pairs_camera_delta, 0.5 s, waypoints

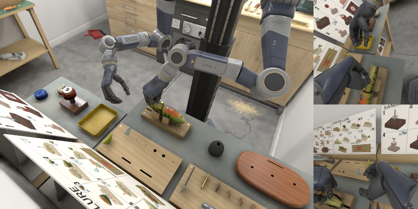R -143 -34 806, 61 76 24, -55 62 -56, 38, tips 15 20 124, 21 73 125, 4 73 125, -13 74 121, -28 76 110. L -6 -16 814, 15 64 76, 96 -28 6, 0, tips 16 -38 124, 16 -53 126, 6 -44 74, -10 -40 66, -22 -39 60. Base. Camera 1569, 2 -66 -75

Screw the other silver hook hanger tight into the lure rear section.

R: position x=-1 y=+0 z=+0 grip=+1 thumb thumb_x=+0 thumb_y=+0 thumb_z=+0 middle middle_x=+0 middle_y=+0 middle_z=+0 ring ring_x=+0 ring_y=-1 ring_z=+0 little little_x=+0 little_y=+0 little_z=+0 | L: position x=-1 y=-3 z=+0 rotation rx=-1.1 ry=+44.2 rz=+43.6 thumb thumb_x=+0 thumb_y=-11 thumb_z=-4 index index_x=+2 index_y=+12 index_z=-5 middle middle_x=+0 middle_y=+0 middle_z=-5 ring ring_x=+0 ring_y=+0 ring_z=-5 little little_x=+1 little_y=-1 little_z=-4 | base forward=+0 left=+0 turn_left=+0.0
